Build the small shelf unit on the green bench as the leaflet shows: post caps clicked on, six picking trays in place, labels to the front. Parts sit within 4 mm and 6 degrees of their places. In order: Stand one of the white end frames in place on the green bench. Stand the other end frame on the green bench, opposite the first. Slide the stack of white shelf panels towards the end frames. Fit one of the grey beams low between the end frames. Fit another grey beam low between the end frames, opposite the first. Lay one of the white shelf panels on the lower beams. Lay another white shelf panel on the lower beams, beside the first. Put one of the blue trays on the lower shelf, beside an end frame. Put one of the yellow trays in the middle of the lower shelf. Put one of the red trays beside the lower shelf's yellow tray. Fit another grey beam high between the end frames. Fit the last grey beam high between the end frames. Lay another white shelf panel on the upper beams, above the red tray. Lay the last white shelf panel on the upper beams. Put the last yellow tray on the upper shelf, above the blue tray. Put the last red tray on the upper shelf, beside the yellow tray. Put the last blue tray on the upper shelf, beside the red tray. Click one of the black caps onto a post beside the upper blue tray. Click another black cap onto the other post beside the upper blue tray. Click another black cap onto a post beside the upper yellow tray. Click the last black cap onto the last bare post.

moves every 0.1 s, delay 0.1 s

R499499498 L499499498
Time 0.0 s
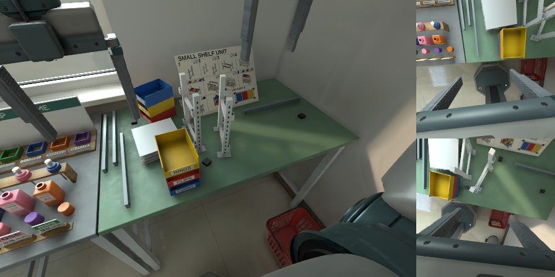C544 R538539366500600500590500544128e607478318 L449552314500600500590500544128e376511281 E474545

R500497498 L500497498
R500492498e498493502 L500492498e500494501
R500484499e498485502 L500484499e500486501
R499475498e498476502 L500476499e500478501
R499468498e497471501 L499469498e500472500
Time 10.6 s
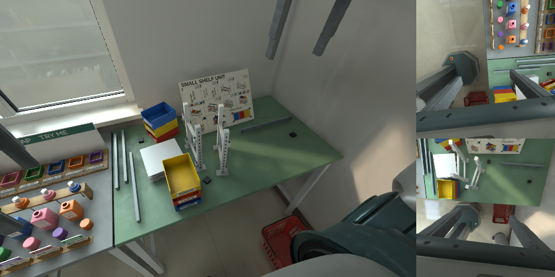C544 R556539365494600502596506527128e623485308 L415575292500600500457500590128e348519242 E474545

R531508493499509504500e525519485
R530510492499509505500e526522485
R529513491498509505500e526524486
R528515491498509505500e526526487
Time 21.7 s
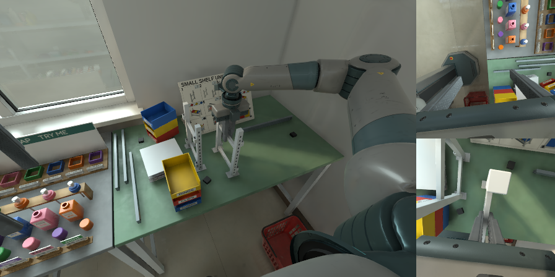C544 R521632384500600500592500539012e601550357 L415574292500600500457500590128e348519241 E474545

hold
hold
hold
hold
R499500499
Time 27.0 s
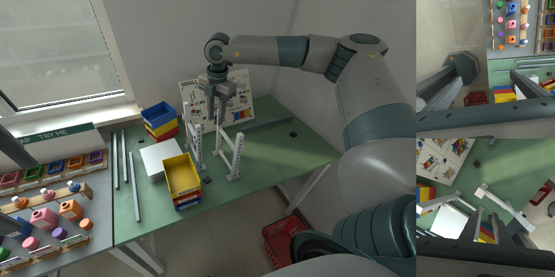C544 R507609388500600500571499430036e587538361 L415574292500600500457500590128e348518241 E474545

R490487502500526500500
R489487502500525500500
R489488502500526500500
R489489502500526500500
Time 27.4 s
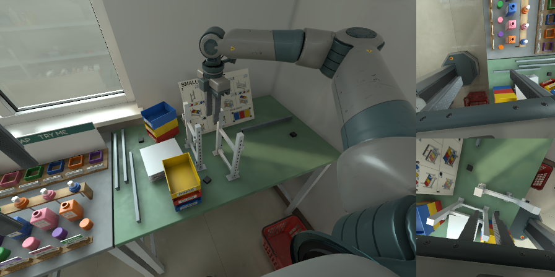C544 R504606389501600500551500414036e585537362 L415574292500600500457500590128e348518241 E474545

R489489502500526500500
R490490502500526500500
R490491503500526500500
R490492502500526500500e485493503
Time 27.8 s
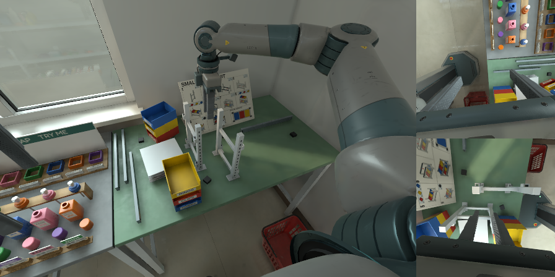C544 R500602390501600499520499402036e580535363 L415574292500600500457500590128e348518241 E474545

R489493502501526500500e487492502
R489495502501526500500
R489497502501525500500
R490498502500525500500
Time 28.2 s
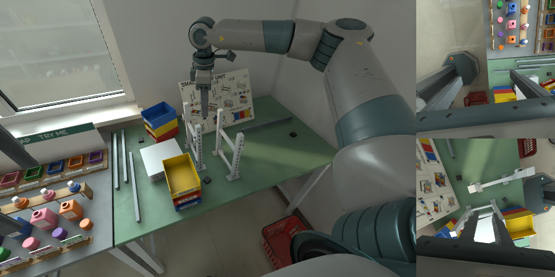C544 R497600391501600500491500400036e577532364 L415574292500600500457500590128e348519241 E474545

R490499503500526500500
R490501503500526500500
R490504502500526500500
R490508502500525500500
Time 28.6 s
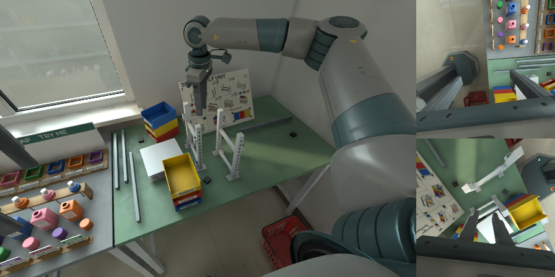C544 R493601392501600499463500407036e573532364 L415574292500600500457500590128e348519241 E474545

R490512502500525500500
R490517502501525500500
R489522503501526500500
R489527503501526501500
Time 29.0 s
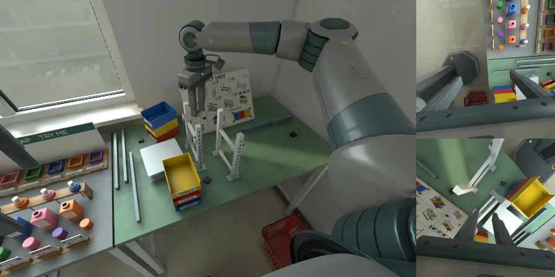C544 R490605393501600499438500421036e569534365 L415574292500600500457500590128e348519241 E474545

R489529503500526501500e485512504
R490531502500526501500
R490531502500525500500
R491529502501524500500
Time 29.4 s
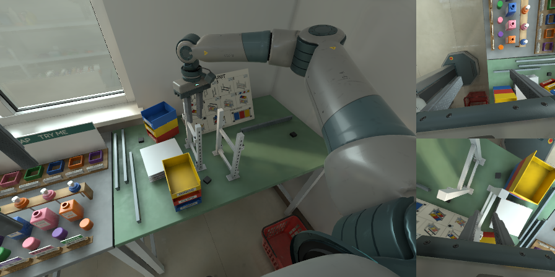C544 R486613394500600499420499440036e567537366 L415574292500600500457500590128e348518241 E474545

R492525502501521500500
R495517501501514500500
R497508500
hold
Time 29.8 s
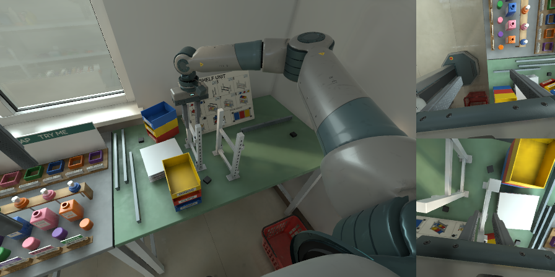C544 R484622395500600500408500462036e563541367 L415574292500600500457500590128e348518241 E474545

hold
hold
R501506500500501501500
R502514500
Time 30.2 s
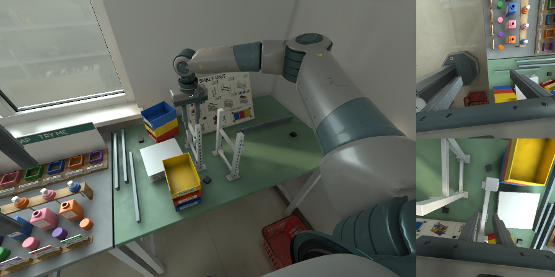C544 R483623395500600500407500463036e563541367 L415574292500600500457500590128e348518241 E474545

R502525501
R502531500
R501530499
R501525499
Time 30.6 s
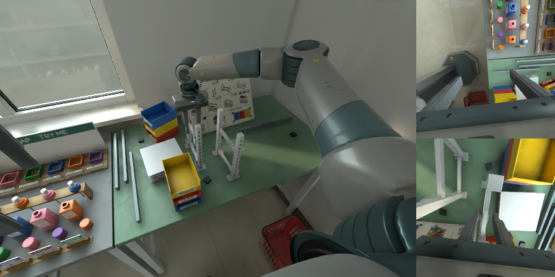C544 R484632395499600499407499463036e563546367 L415574292500600500457500590128e348518241 E474545

R501514499
R501507499
hold
R500500499500500500464
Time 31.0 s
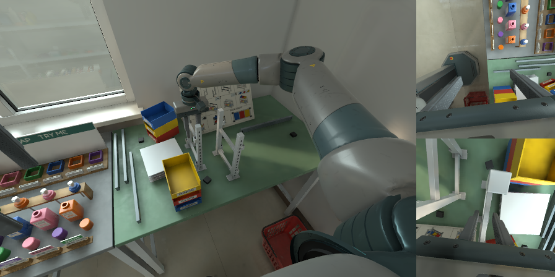C544 R484636395499600500407499463036e563549367 L415574292500600500457500590128e348518241 E474545

R500499499
hold
hold
R501497499
R501491499
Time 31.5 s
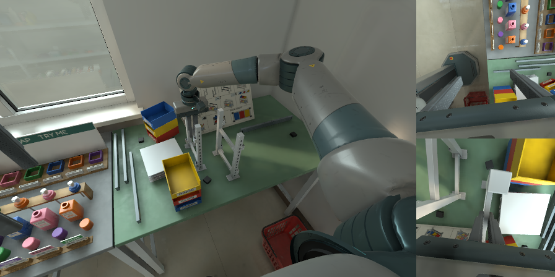C544 R484636395500600500407500463012e562549367 L415574292500600500457500590128e348518241 E474545

R501484499
R500477499
R500475499
R500479498
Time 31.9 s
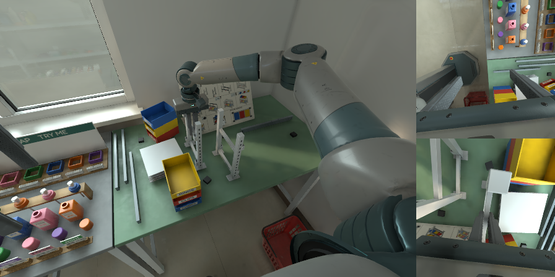C545 R484631395500600499407499463012e563546367 L415574292500600500457500590128e348518241 E474545

hold
hold
hold
hold
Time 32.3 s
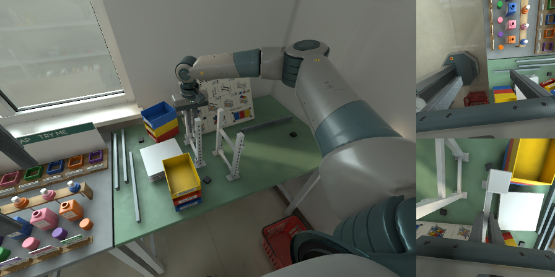C545 R484629395500600499407499463012e563545367 L415574292500600500457500590128e348518241 E474545

hold
R501488499
R501476499e499486499
R500457499
R500442499
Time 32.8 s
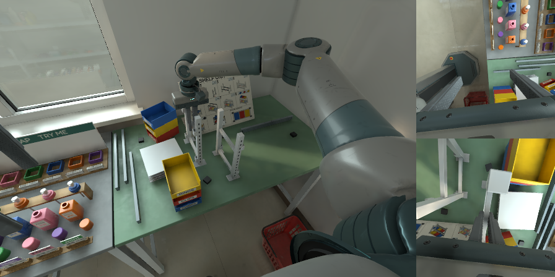C545 R484623395500600499407499463012e564542367 L415574292500600500457500590128e348518241 E474545

R500431499
R501426499
R503424499
R507425500
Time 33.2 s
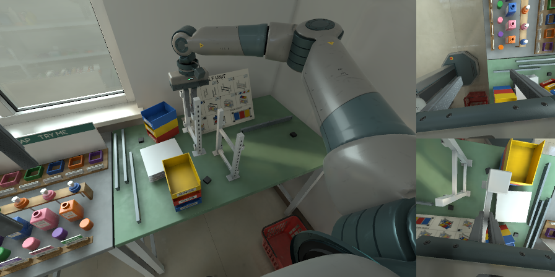C545 R484601395500600499407499463012e564531365 L415574292500600500457500590128e348519241 E474545

R517428502
R528432504e516470490
R540438507e524474489
R549444509e530478488
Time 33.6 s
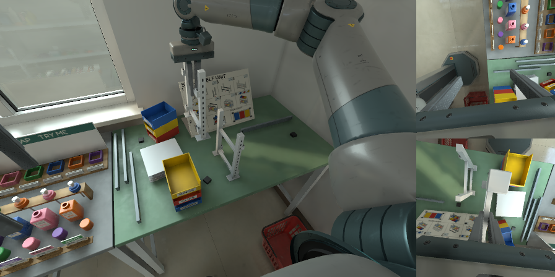C545 R491579397500600499407499463012e569521362 L416574292500600500457501590128e349519241 E474545

R557453510e535485488
R562462511501499500500e538490488
R566479512e542499488
R568495513e545508488
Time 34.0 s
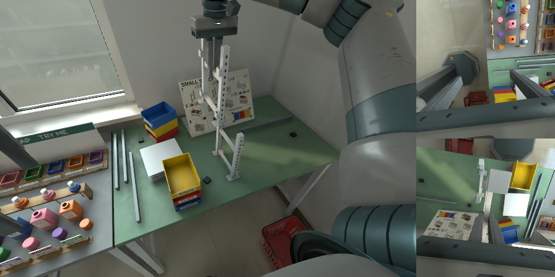C545 R510567401499600500407499463012e582517358 L415574292500600500457500590128e348519241 E474545

R569510512e545516489
R568520512e545521488
R565529512e542523488
R562536511e538523488
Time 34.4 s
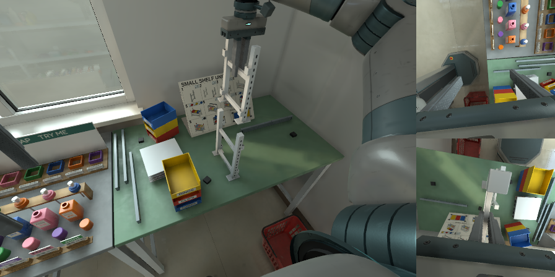C545 R532573406499600500407500462012e598523354 L415574292500600500457500590128e348519241 E474545

R559540510
R557543509500499500500
R556544509
R556544509
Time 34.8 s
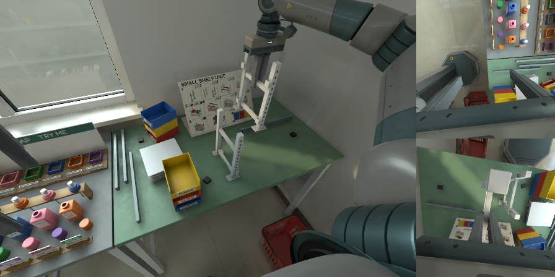C545 R548585409499600500408499462012e608529350 L415574292500600500457500590128e348519241 E474545

R556543510500500499500
R557541510
R558540510500500499500
R559539510
